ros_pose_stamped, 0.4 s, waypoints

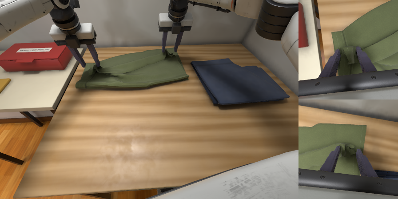R 701 -286 831, 28 -7 -96, -22 -98 1, 50. L 679 93 832, 24 -4 -97, -17 -99 0, 50. Base. Head -16 50. Camera 144 -21 1160, 62 -18 -77, -27 -96 0
right_pose: {position: {x: 0.7009, y: -0.2864, z: 0.8312}, orientation: {x: 0.984, y: -0.107, z: 0.144, w: 0.019}}
right_gripper: {position: 0.0503}
left_pose: {position: {x: 0.6793, y: 0.0932, z: 0.8320}, orientation: {x: 0.989, y: -0.083, z: 0.122, w: 0.011}}
left_gripper: {position: 0.0505}
base: {forward: 0.0000, left: 0.0000, turn_left: 0.000}
head: {pan: -0.278, tilt: 0.872}

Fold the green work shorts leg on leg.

right_pose: {position: {x: 0.6965, y: -0.2809, z: 0.8494}, orientation: {x: 0.985, y: -0.098, z: 0.141, w: 0.017}}
right_gripper: {position: 0.0603}
left_pose: {position: {x: 0.6752, y: 0.0895, z: 0.8510}, orientation: {x: 0.990, y: -0.078, z: 0.118, w: 0.010}}
left_gripper: {position: 0.0605}
base: {forward: -0.0001, left: 0.0000, turn_left: 0.000}
